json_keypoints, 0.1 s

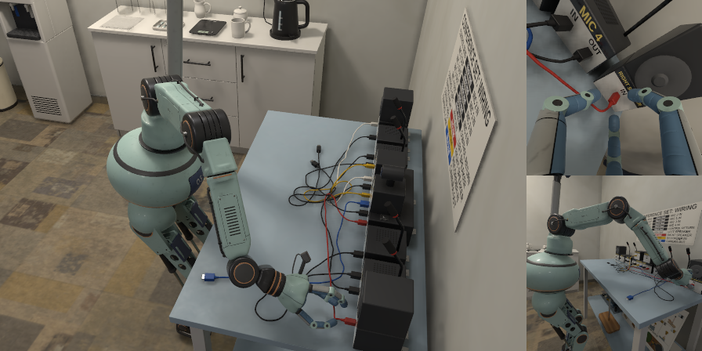R 597 -455 66, 91 8 -40, 25 -88 40, 45, tips 0 -31 147, 26 15 147, -26 15 147. Base. Camera 596 -1158 1027, -20 76 -62, 97 25 0
{"arm": {"points": [487.9, -464.8, 114.6, 589.1, -426.5, 53.5, 605.6, -483.9, 79.4], "thumb": [0.0, -31.0, 146.6], "index": [26.2, 15.4, 146.6], "middle": [-26.4, 14.9, 146.6]}, "base": [0.0, 0.0, 0.000]}

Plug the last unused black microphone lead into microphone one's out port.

{"arm": {"points": [479.8, -437.5, 129.8, 569.1, -392.4, 55.8, 592.3, -450.1, 78.0], "thumb": [0.0, -31.4, 146.5], "index": [26.7, 15.8, 146.5], "middle": [-26.9, 15.1, 146.5]}}
